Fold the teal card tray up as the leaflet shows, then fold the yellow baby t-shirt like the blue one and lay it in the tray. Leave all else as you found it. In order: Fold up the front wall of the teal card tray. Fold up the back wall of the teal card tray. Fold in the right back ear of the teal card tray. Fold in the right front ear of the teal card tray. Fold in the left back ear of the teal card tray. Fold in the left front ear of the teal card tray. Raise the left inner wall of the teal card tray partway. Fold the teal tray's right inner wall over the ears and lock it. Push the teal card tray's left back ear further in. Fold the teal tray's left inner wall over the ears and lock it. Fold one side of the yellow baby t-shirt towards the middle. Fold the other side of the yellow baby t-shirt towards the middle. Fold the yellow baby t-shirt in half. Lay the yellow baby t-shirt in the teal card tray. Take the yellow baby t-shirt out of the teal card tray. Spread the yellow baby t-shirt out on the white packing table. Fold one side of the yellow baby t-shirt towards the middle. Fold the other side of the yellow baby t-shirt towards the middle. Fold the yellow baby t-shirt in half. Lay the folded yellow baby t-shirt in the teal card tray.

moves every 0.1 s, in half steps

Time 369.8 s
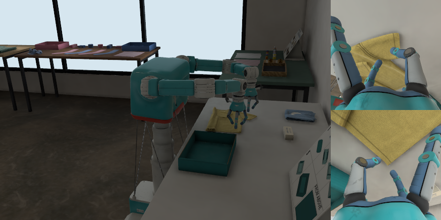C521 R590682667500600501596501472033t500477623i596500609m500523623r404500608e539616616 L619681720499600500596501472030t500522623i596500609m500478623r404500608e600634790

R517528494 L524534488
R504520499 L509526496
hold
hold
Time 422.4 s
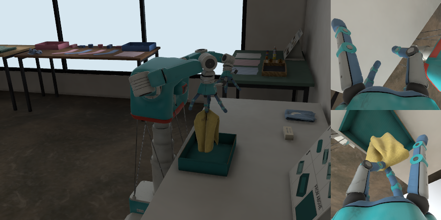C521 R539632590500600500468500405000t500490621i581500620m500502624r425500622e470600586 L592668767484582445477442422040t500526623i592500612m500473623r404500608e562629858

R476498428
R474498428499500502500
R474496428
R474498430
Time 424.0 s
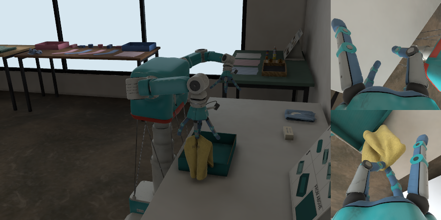C521 R525643548500600500468500405000t500490621i581500620m500502624r425500622e464604586 L592668767484582445477442422040t500526623i592500612m500473623r404500608e562629858

hold
hold
hold
hold
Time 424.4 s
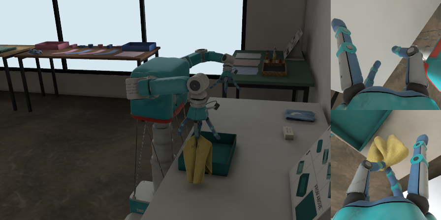C521 R525643548500600500467500405000t500490621i581500620m500502624r425500622e464604586 L592668767484582445477442422040t500526623i592500612m500473623r404500608e562629858

hold
hold
hold
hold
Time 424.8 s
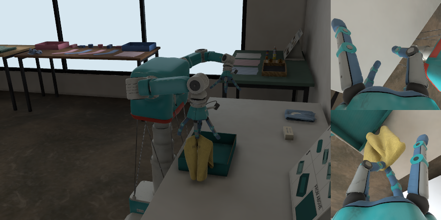C521 R525643548500600500467500405000t500490621i581500620m500502624r425500622e464604586 L592668767484582445477442422040t500526623i592500612m500473623r404500608e562629858

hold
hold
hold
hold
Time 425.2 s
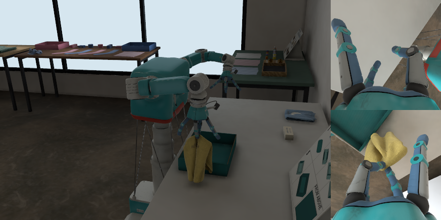C521 R525643548500600500467500405000t500490621i581500620m500502624r425500622e464604586 L592668767484582445477442422040t500526623i592500612m500473623r404500608e562629858

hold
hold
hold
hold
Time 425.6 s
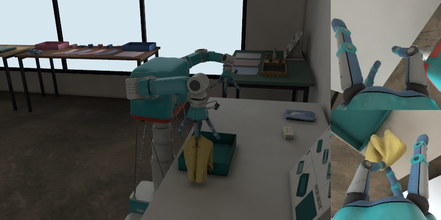C521 R525643548500600500467500405000t500490621i582500620m500502624r425500622e464604586 L592668767484582445477442422040t500526623i592500612m500473623r404500608e562629858

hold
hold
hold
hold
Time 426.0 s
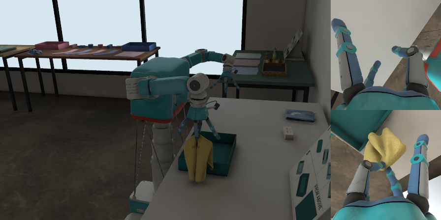C521 R525643548500600500467500405000t500490621i582500620m500502624r425500622e464604586 L592668767484582445477442422040t500526623i592500612m500473623r404500608e562629858

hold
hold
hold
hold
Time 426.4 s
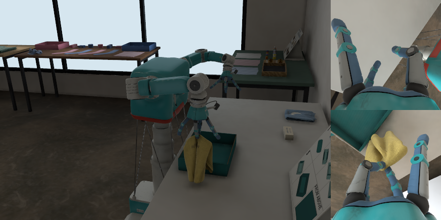C521 R525643548500600500467500405000t500490621i582500620m500502624r425500622e464604586 L592668767484582445477442422040t500526623i592500612m500473623r404500608e562629858

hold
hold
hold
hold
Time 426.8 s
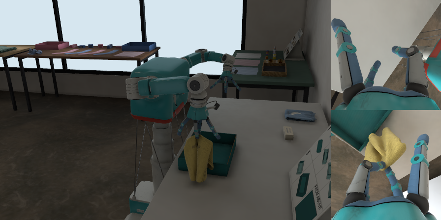C521 R525643548500600500467500405000t500490621i582500619m500502624r425500622e464604586 L592668767484582445477442422040t500526623i592500612m500473623r404500608e562629858

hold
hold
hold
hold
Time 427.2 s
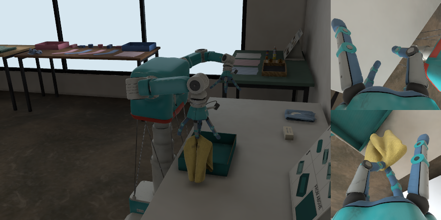C521 R525643548500600500467500405000t500490621i582500619m500502624r425500622e464604586 L592668767484582445477442422040t500526623i592500612m500473623r404500608e562629858

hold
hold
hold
R493510489
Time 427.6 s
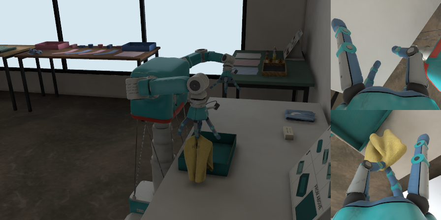C521 R525643548500600500467500405000t500490621i582500619m500502624r425500622e464604586 L592668767484582445477442422040t500526623i592500612m500473623r404500608e562629858

R491520480
R491524480
R493524487
R497522495
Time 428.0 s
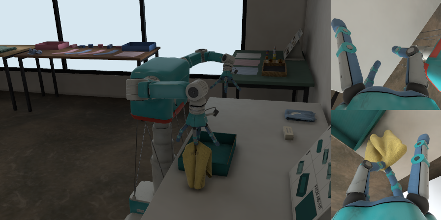C521 R523649544500600500467500405000t500490621i582500619m500502624r425500622e464605585 L592668767484582445477442422040t500526623i592500612m500473623r404500608e562629858

R499520502
R501518506
R503514512
R505508519
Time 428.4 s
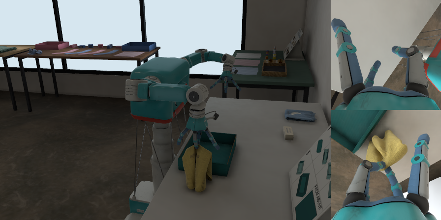C521 R524653546500600499467499406000t500490621i583500619m500502624r425500622e464606585 L592668767484582445477442422040t500526623i592500612m500473623r404500608e562629858

R508502531498500500500
R512498540494500501500
R516498546492500502500
R516500548490500502500
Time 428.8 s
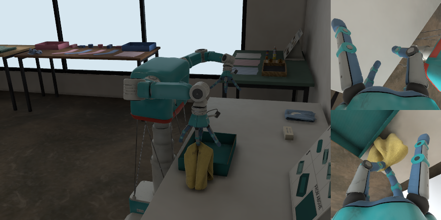C521 R526653553499600496467496406000t500490621i583500619m500502624r425500622e461605586 L592668767484582445477442422040t500526623i592500612m500473623r404500608e562629858

R516500546490500502500
R516500546490498502500
R516500546489498505500
R514504546489500505500e509490502
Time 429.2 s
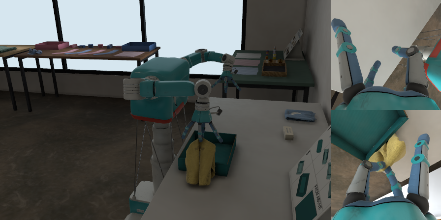C521 R530654564495599486468486406000t500490621i583500619m500502624r425500622e461604586 L592668767484582445477442422040t500526623i592500612m500473623r404500608e562629858

R516506546490500502500e511490501
R516506546490500502500e514498499
R513512544491500504500
R512514540490500502500
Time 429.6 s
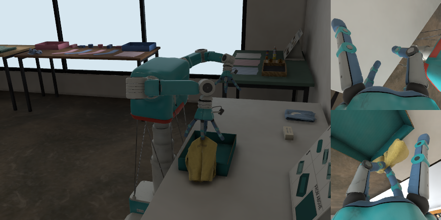C521 R533657573493597479469478408000t500490621i583500619m500502624r425500622e464603586 L592668767484582445477442422040t500526623i592500612m500473623r404500608e562629858

R511514536490500502500
R510514532492500502500
R510516531494500501500
R507518529494500501500
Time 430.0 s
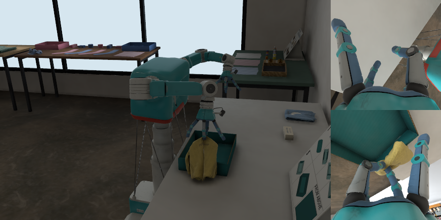C521 R536660580491596473469472409000t500490621i583500619m500502624r425500622e468604585 L592668767484582445477442422040t500526623i592500612m500473623r404500608e562629858

R507518527495500503500
R508518525495500503500
R506522523494500501500
R505524521494500501500
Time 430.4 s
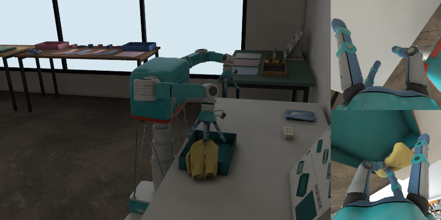C521 R537665584489595469469468411000t500490621i583500619m500502624r425500622e473606584 L592668767484582445477442422040t500526623i592500612m500473623r404500608e562629858

R505524519494500501500
R504524517494498501500
R504524516494498501500
R502514510
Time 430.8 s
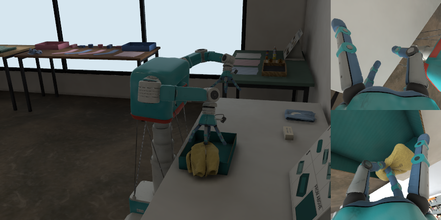C521 R538670588488593465470463412000t500490621i583500619m500502624r425500622e477608584 L592668767484582445477442422040t500526623i592500612m500473623r404500608e562629858

R499504504
hold
hold
hold
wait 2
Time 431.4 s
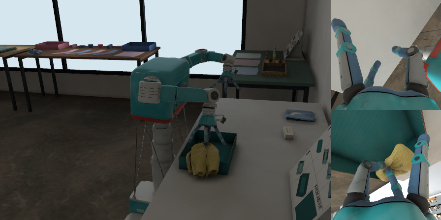C521 R538671588488593465470463412000t500490621i583500619m500502624r425500622e477608584 L592668767484582445477442422040t500526623i592500612m500473623r404500608e562629858

hold
R502504510
R505512521
R507516527
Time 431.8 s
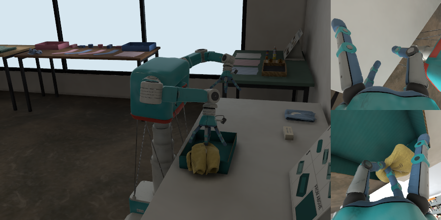C521 R539673591488593465470463412000t500490621i583500619m500502624r425500622e479609584 L592668767484582445477442422040t500526623i592500612m500473623r404500608e562629858

R507516527
R507516527
R507514527
R507514529502500500500
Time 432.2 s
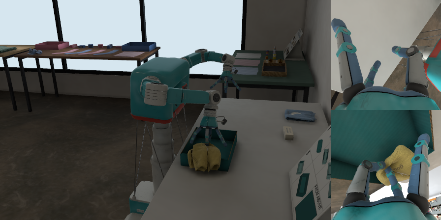C521 R541677597488593465470463412000t500490621i583500619m500502624r425500622e484610584 L592668767484582445477442422040t500526623i592500612m500473623r404500608e562629858

R510514531504500499500
R510512532506500499500
R511512534508500498500
R511512534509500496500
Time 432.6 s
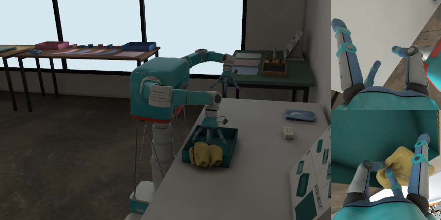C521 R543680603489594468470466411000t500490621i583500619m500502624r425500622e489613584 L592668767484582445477442422040t500526623i592500612m500473623r404500608e562629858

R510512532509500496500
R510512531509500496500
R510514531510500498500
R508512531512500497500
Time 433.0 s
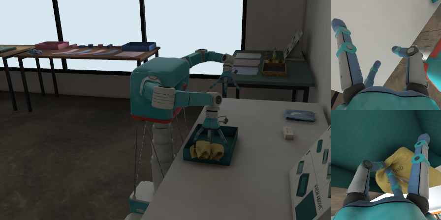C521 R546684611491597476469474408000t500490621i583500619m500502624r425500622e492615584 L592668767484582445477442422040t500526623i592500612m500473623r404500608e562629858

R509512529511500495500
R507512527511502495500e509504502
R506512525510500498500e511504501
R504506517506500499500e506502500
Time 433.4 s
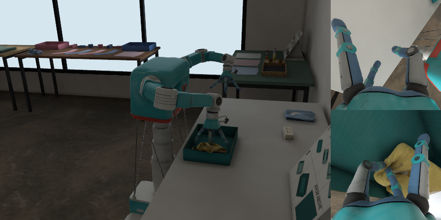C521 R548687616494598482468481407000t500490621i583500619m500502624r425500622e494616585 L592668767484582445477442422040t500526623i592500612m500473623r404500608e562628858

hold
hold
hold
hold
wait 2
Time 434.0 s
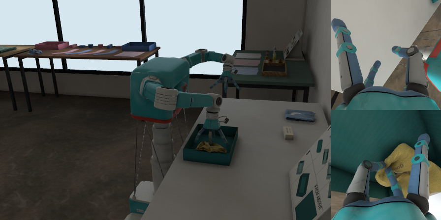C521 R548687617494598483468482407000t500490621i583500619m500502624r425500622e494616585 L592668767484582445477442422040t500526623i592500612m500473623r404500608e562629858

hold
L498498499m500501500
L494498483t500491500m500510500
L489498464498502500500t500488500m500513500
L483498442497502503500t500488500m500513500
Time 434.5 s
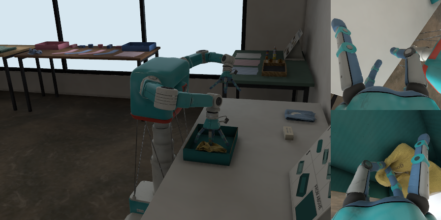C521 R548687617494598483468482407000t500490621i583500619m500502624r425500622e494616585 L591668763484581444477442422026t500519623i592500612m500480624r404500608e565631856

L478498427497502503500t500496499m500505498
L476500420494502501500t500491496i503500498m500515493r502500501
L475500418494500501500t500497500i504500496m500503499r501500500
L476502420494500501500t500492496i502500498m500512494r502500502
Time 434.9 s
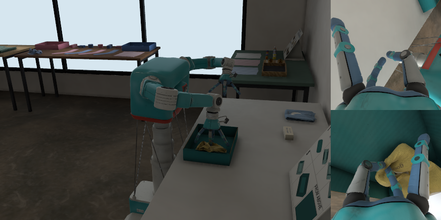C521 R548687617494598483468482407000t500490621i583500619m500502624r425500622e494616585 L586668746482579442477439424005t500510621i594500611m500492620r406500610e576641846

L476502420494500501500t500487492i498500502m500518488r503500503
L476502420494500501500t500501501i502500499m500498501r499500499
L476502420494502500500t500502502i496500503m500497503r503500502
L476504420494502500500t500503502i498500502m500495503r503500502
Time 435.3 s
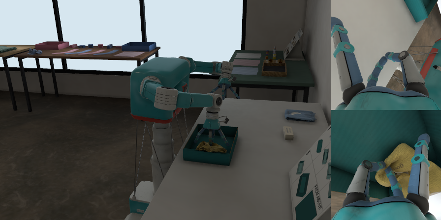C521 R548687617494598483468482407000t500490621i583500619m500502624r425500622e494616585 L582669731480577439478436427000t500508620i595500610m500496619r406500611e586648831

L476506420494500501500t500501501i503500498r497500498
L476506420492500502500t500492496i503500497m500510494r499500500
L478506419492502502500t500498500i505500496m500502500r497500498
L476506421494502501500t500494497i501500499m500509495r501500501
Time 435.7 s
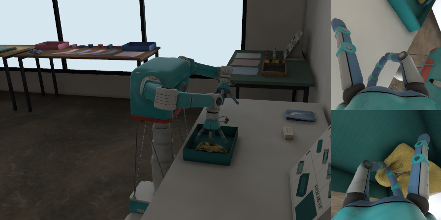C521 R548687617494598483468482407000t500490621i583500619m500502624r425500622e494616585 L577671713479573435478432430000t500506620i592500612m500496619r405500610e592654814

L476508421494500501500t500499500i496500503m500501500r506500505
L476512421494500501500t500504502i503500497m500494503r499500498
L476516421492500502500i503500497m500494504
L477522423492500502500r497500497
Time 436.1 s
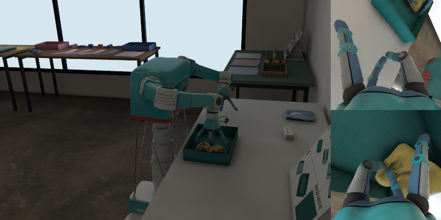C521 R548687617494598483468482407000t500490621i583500619m500502624r425500622e494616585 L572674693477570432478428434004t500509622i590500613m500492622r408500612e593659798

L478530427492500502500t500501501r498500498
L478534429492500502500i503500497
L478536429494502501500r498500498
L477532425494502500500
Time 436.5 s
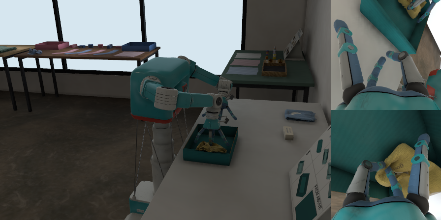C521 R548687617494598483468482407000t500490621i583500619m500502624r425500622e494616585 L567682677475566429479425437006t500510623i590500614m500490623r409500613e590665784

L478524427494500500500i504500497
L481516439
L487508456
L492502477i503500497
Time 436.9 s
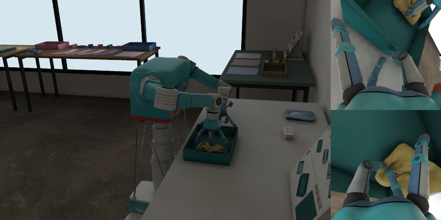C521 R548687617494598483468482407000t500490621i583500619m500502624r425500622e494616585 L563686664475564428479423439006t500510623i593500611m500490623r410500614e587667772

Li503500497
Li503500497
hold
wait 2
R503496512504500499500
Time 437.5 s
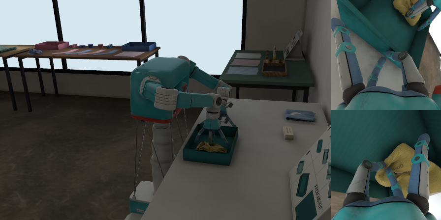C521 R548687617494598483468482407000t500490621i583500619m500502624r425500622e494616585 L563686663475564427479423439006t500510623i593500611m500490623r410500614e587667772

R506494525505500497500
R506494532505500497500
R506494532506500499500
R507496529506500499500
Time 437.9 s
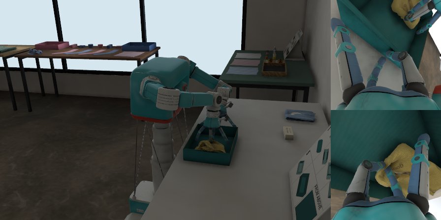C521 R549686623495599487468487406000t500490621i583500619m500502624r425500622e497617585 L563686663475564427479423439006t500510623i593500611m500490623r410500614e587667772

R507496529505500497500
R505496530508500498500
R507498529508500498500
R509500527506500499500
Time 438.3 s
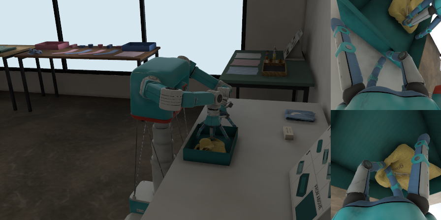C521 R551686629497600492468492406000t500490621i583500619m500502624r425500622e500618586 L563686663475564427479423439006t500510623i593500611m500490623r410500614e587667772

R507502527505500497500
R507502527505500497500
R506502523506500499500
R506500515
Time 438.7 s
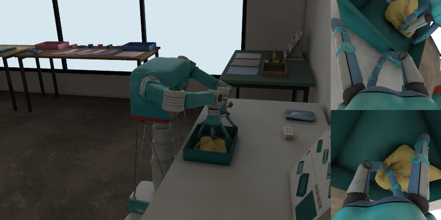C521 R553687635498600496468496405000t500490621i583500619m500502624r425500622e503619587 L563686663475564427479423439006t500510623i593500611m500490623r410500614e587667772

hold
R498498500
hold
R498498500
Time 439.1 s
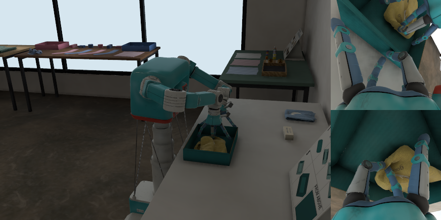C521 R554688635498600497468496405000t500490621i583500619m500502624r425500622e503619587 L563686663475564427479423439006t500510623i593500611m500490623r410500614e587667772

hold
R499496502t500515491i504500498m500473477r498500499 L499496504
R500494506t500504497i507500495m500490490r490500495 L501492514
R502492508t500492501i511500492m500512498r487500493 L506488523
R502490508t500487502i508500494m500520499r484500490 L508484533
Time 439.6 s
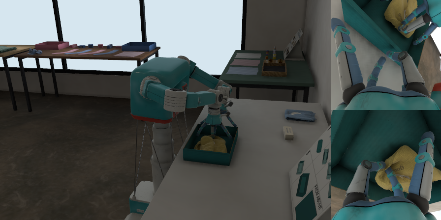C521 R554687636498600497468496405002t500489620i589500615m500504622r417500618e504619588 L564685666475564427479423439006t500510623i593500611m500490623r410500614e588667774

R500482506t500485503i506500495m500522500r487500491 L510480539
R499470504t500492502i505500496m500515502 L510478539
R500460502t500498501m500506501 L509474537504500499500
R500450502e497472503 L509472535508500498500
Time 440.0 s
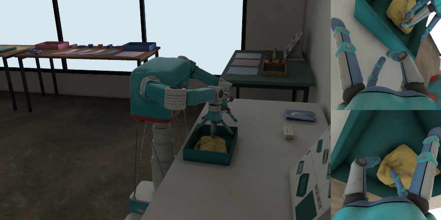C521 R554682637499600497468497405035t500476623i594500610m500524623r404500609e504617588 L566681674476565428479424438006t500510623i593500611m500490623r410500614e590665781

R498446500r499500499e495468503 L508470533510500498500
R498448499 L508468531510500498500
R497450497 L508466531509500496500
R496450493502500500500 L507464529509500496500
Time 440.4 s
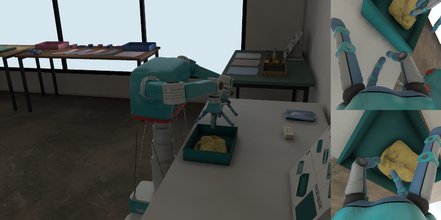C521 R554672637499600497468497405034t500476623i595500609m500524623r404500609e502611588 L568676680477570432478428434006t500510623i593500611m500490623r410500614e593659784

R494448491 L507462527510500498500
R493448487502500500500 L506460525510502498500
R492448485 L505464521510500498500
R492448484504500499500 L504472516507500496500
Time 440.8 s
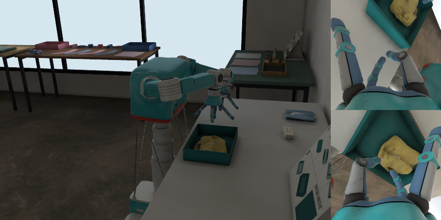C521 R553660634499600499468498405034t500476623i595500609m500524623r405500610e498607588 L570667686478575438476434429006t500510623i593500611m500490623r410500614e596652786

R493458487 L500482510
R495480495 L499490504
R498494500
hold
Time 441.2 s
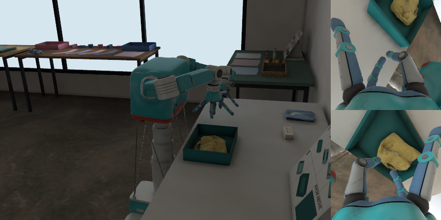C521 R552655633500600500468500405034t500476623i595500609m500524623r405500610e495605587 L570665687479576439475435428006t500510623i593500611m500490623r410500614e597650786

hold
R499504502500504498500 L502494516504500499500t500508500m500492500
R500512502500508498500 L508488533508500498500t500516500m500483500
R500520502500512500500 L517484551510500498500t500523500m500476500
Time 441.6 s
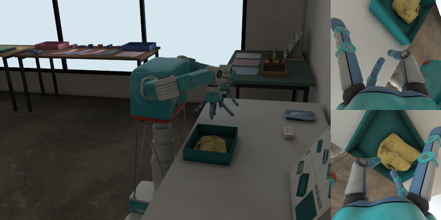C521 R552656633500600500466500406034t500476623i595500609m500524623r405500610e495605587 L571665690479578440475437426014t500514623i593500611m500487623r410500614e597648788

R501526504500516500500 L521482567511500495500t500522500m500476500
R501528504500518500500 L523484575513500495500
R501528504500518500500 L525486574516500496500
R501528504500518500500 L526488572516498496500
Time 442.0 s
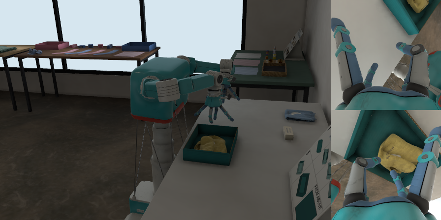C521 R553663633500600500454500411034t500476623i595500609m500524623r405500610e497608587 L577662706482584449473446420064t500539623i593500611m500462623r410500614e598643800

R501528504500518500500 L526488572515500494500
R499528504500518500500e506508500 L527492574515500494500
R499528502500518500500e504508499 L527494574514500497500
R500528502500516498500e506510500 L529496573516500496500
